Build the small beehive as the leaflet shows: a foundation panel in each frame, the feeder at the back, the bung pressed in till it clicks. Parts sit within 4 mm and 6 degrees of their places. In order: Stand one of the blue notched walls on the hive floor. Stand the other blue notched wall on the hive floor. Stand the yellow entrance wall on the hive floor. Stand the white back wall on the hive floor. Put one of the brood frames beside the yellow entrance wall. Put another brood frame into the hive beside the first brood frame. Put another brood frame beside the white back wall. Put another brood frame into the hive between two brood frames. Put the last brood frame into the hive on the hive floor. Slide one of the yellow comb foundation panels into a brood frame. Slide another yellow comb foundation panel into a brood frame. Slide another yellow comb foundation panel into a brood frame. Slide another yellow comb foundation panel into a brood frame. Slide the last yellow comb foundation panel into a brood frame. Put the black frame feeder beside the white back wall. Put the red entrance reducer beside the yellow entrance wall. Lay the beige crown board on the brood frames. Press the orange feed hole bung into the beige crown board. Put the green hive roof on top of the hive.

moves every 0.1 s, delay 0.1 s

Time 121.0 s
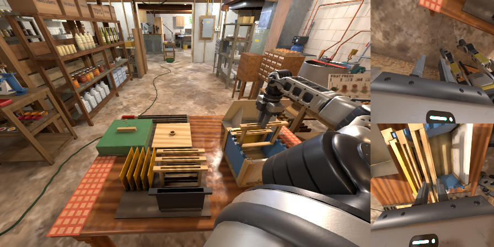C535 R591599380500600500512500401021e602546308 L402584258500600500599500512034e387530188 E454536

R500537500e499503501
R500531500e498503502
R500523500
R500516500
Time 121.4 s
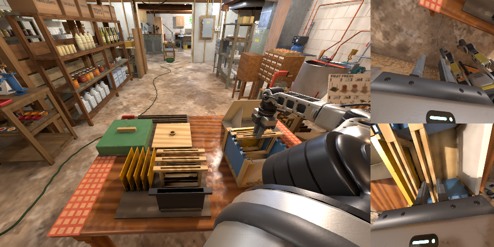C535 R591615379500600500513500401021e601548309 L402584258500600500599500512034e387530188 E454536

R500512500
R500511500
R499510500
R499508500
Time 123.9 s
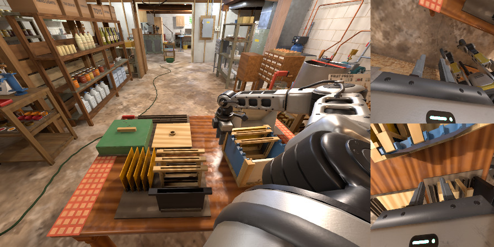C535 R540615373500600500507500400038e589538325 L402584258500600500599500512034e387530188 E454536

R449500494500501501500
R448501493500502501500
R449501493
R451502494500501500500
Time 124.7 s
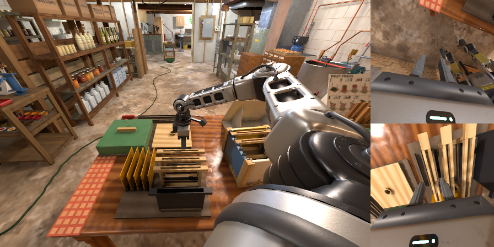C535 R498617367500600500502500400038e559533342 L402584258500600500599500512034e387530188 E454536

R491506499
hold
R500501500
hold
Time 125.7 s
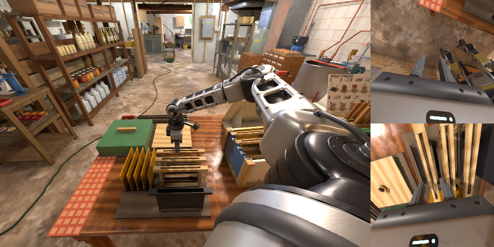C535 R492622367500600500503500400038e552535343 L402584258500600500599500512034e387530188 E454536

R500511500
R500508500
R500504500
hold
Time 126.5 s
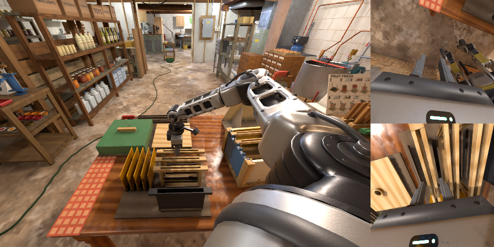C535 R492628367500600500502500400022e550537344 L402584258500600500599500512034e387530188 E454536

hold
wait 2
R500488500
R500476500
R500465500
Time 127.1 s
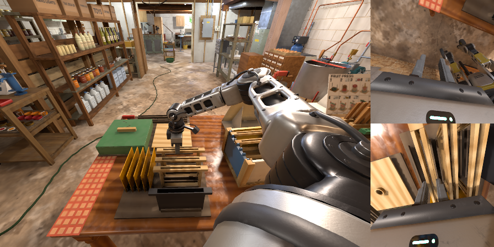C535 R492625367500600500502500400021e551536343 L402584258500600500599500512034e387530188 E454536

R502459499
R510455500
R519454500500499500500
R527456499
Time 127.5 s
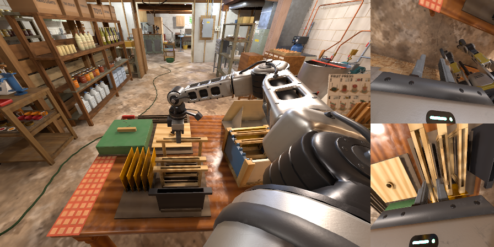C535 R495606367500600500502500400021e558531342 L402584258500600500599500512034e387530188 E454536

R533459499
R539463499499499499500
R543468498499498499500
R547476498
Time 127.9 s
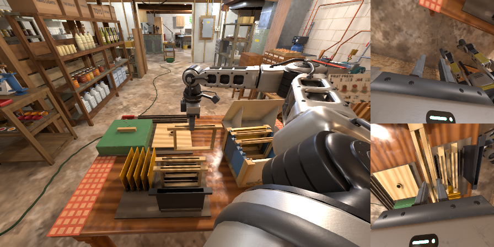C535 R511589366500600500504500400021e574530336 L402584258500600500599500512034e387530188 E454536

R550483499500499500500
R552491499500498500500
R554497498500498499500e528523472
R554499498e525524472
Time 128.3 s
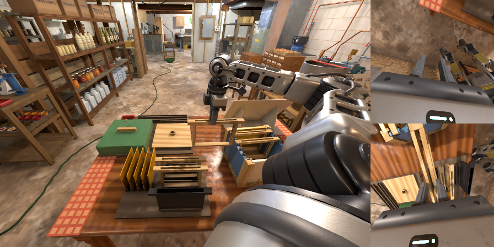C535 R533582365499600500506500400021e589537325 L402584258500600500599500512034e387530188 E454536

R554500498500498499500e521523472
R554501499e520514471
R554501499499499500500e519505471
R555501499499499500500e518495472
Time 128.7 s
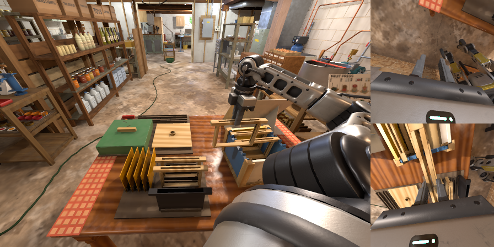C535 R556582365499600500508500400021e599546312 L402584258500600500599500512034e387530188 E454536

R554500498500498499500e517488472
R552499498e514484475
R550499499500499499500e511483478
R543500499500499500500e508489482
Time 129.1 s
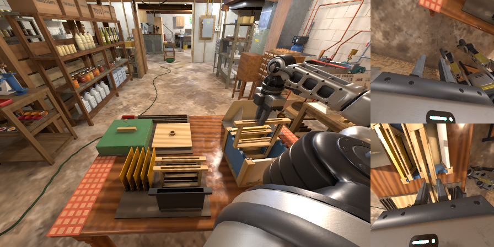C535 R580582364500600500511500401021e607542300 L402584258500600500599500512034e387530188 E454536

R533500499
R520502500
R510505500500499499500
R504504500
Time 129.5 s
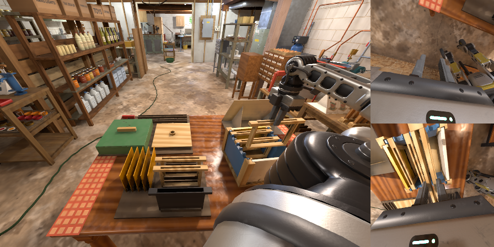C535 R592582364500600500512500401021e609538295 L402583258500600500599500512034e387530188 E454536

R501501500
hold
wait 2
R500510500
R500522500500501500500
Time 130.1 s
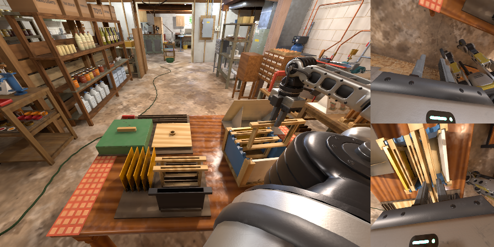C535 R593583364500600500512500401021e609538294 L402583258500600500599500512034e387530188 E454536

R501533500e500506498
R501539500e500508498
R500542500e500507498
R500542500
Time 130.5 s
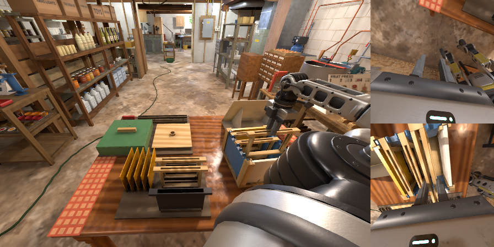C535 R593597364500600500511500401021e609541294 L402584258500600500599500512034e387531188 E454535

R500537500
R500531500
R500523500
R500516500
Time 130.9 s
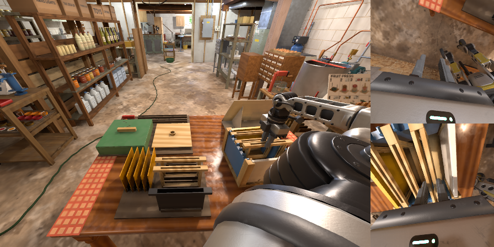C535 R593614364500600499511499401021e608542295 L402584258500600500599500512034e387530188 E454536

R500513500e499505501
R499511500
R500510500
R500508500
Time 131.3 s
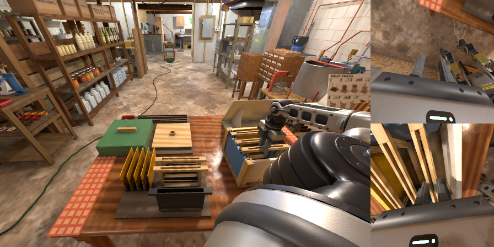C535 R593620364500600500511500401021e608544296 L402584258500600500599500512034e387530188 E454536

R500504500
hold
hold
R500501500500500500510
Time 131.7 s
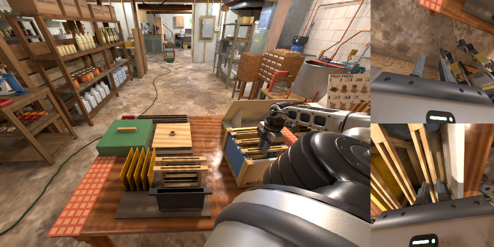C535 R593622364500600500511500401021e608544297 L402584258500600500599500512034e387530188 E454536

R500501500500500500509
hold
hold
R499493500
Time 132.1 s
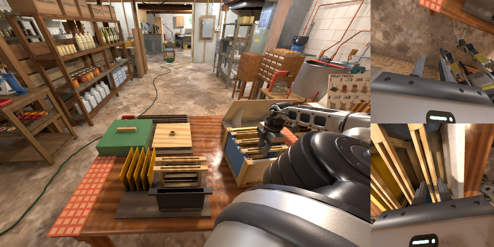C535 R593622364500600500511500401030e608544297 L402584258500600500599500512034e387530188 E454536

R496481499
R484479498500500500508
R465487496500501500500e499499503
R452495496e496501510
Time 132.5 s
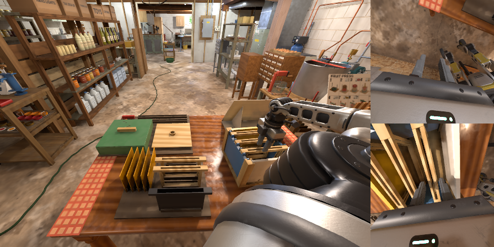C535 R590616363500600500511500401038e608543296 L402584258500600500599500512034e387530188 E454536

R448499496500501500500e493499517
R448501495500502500500e491499520
R448501495
R447500495500501501500
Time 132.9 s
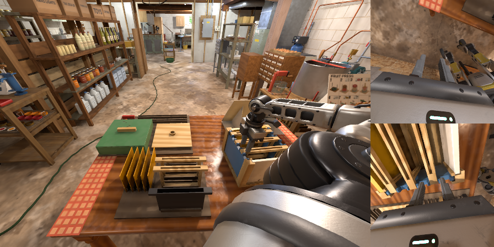C535 R568615361501600500509500400038e606542302 L402584258500600500599500512034e387530188 E454536

R447500495499502501500
R448500495
R448500495500501500500
R448500495500501500500
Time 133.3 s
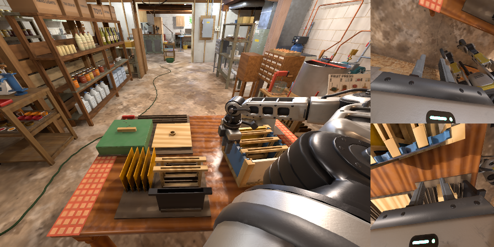C535 R545615359500600500507500400038e598540315 L402584258500600500599500512034e387530188 E454536

R448501495500501500500
R448501495500502501500
R448501495500502501500
R449502496
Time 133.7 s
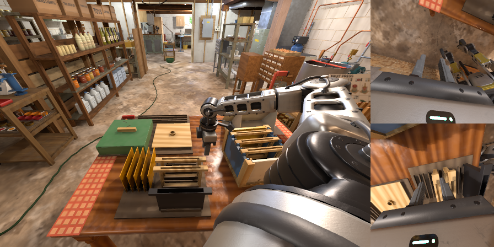C535 R522616357500600500505500400038e584537329 L402584258500600500599500512034e387530188 E454536

R450503496500501500500e456493524 Le500500499
R456503496e458494519
R464502497500501501500e465496513
R475504497500501501500e476500508
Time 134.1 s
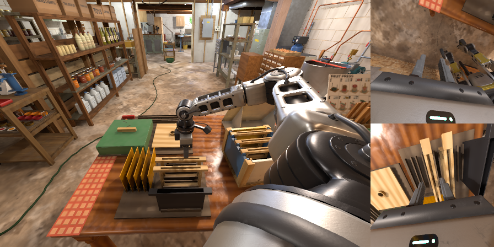C535 R500617355501600500503500400038e565534340 L402584258500600500599500512034e387530188 E454536

R486506499
R494505500
R498502500
hold
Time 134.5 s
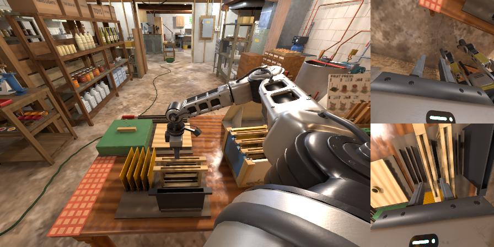C535 R493619354500600500502500400038e557535342 L402584258500600500599500512034e387530188 E454536

hold
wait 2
R501508500
R501516500
R500518500
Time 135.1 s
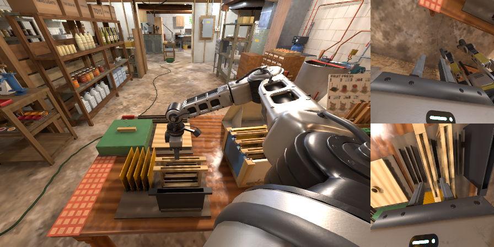C535 R493620354500600500502500400038e557535342 L402584258500600500599500512034e387530188 E454536

R500516500
R500512500
R501508500
R500503500
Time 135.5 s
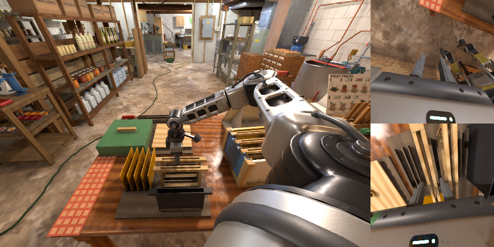C535 R493627354500600500502500400038e555538343 L402584258500600500599500512034e387530188 E454536

hold
R500500500500500500462
R500500500
hold
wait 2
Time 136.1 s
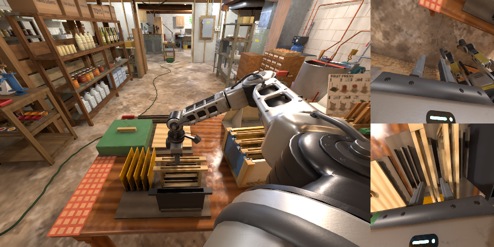C535 R493628354500600500502500400038e555538343 L402584258500600500599500512034e387530188 E454536

hold
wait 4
R500489500
R500476500
R500465500
